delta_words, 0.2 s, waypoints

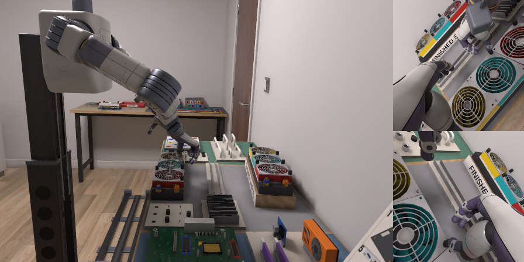R -27 403 1175, 0 100 1, 85 0 53, 26, tips 13 26 123, 24 67 126, 7 67 125, -10 40 66, -22 39 59. L -137 325 1303, 0 100 0, -95 0 30, 96, tips 15 28 114, 21 -121 115, 4 -122 116, -13 -122 112, -28 -117 92. Base. Camera 1299, 1 22 97, 100 -3 0

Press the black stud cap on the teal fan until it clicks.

R right 1 up 8 near 3 tipaway 0 close 2t502501501i500500500m500500500l500500500 L right 3 tipaway 0t499500500m500500500r500501500l500498499 B500500500
